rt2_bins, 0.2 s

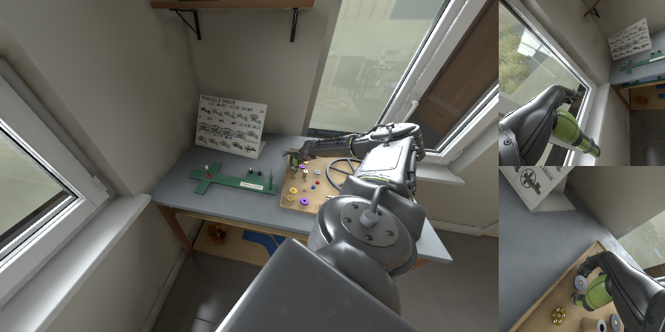R 334 -698 21, -2 -2 -100, 68 -74 0, 38, tips 14 20 125, 23 74 126, 6 73 126, -10 40 66, -21 40 59. L 204 271 500, 24 -11 -97, -86 43 -26, 96, tips 15 12 123, 21 -106 124, 4 -106 125, -13 -107 122, -28 -104 102. Base. Head -48 42. Camera 75 -62 616, 50 -55 -67, -74 -67 0

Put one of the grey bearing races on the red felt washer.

0 128 128 130 128 128 128 153 128 128 128 128 128 128 128 128 128 128 128 128 128 128 128 128 128 128 128 128 128 0 128 128 128 128 128 128 128 128 128 128 128 128 128 128 128 128 128 128 128 128
